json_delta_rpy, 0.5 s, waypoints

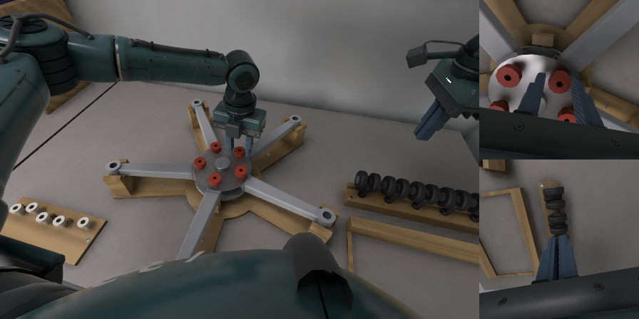R 516 -244 235, -2 1 -100, 100 9 -2, 3. L 492 123 114, 1 1 -100, -10 -100 -1, 37. Base. Head 15 49. Camera 105 20 532, 63 17 -76, 26 -97 0

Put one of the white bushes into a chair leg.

{"right": {"position": {"x": -0.1, "y": 0.0, "z": 0.4}, "grip": 0.06}, "left": {"position": {"x": -63.6, "y": 86.1, "z": 27.2}, "rotation": {"roll": -0.3, "pitch": 0.5, "yaw": 21.8}}, "base": {"forward": 0.0, "left": 0.1, "turn_left": 0.0}}
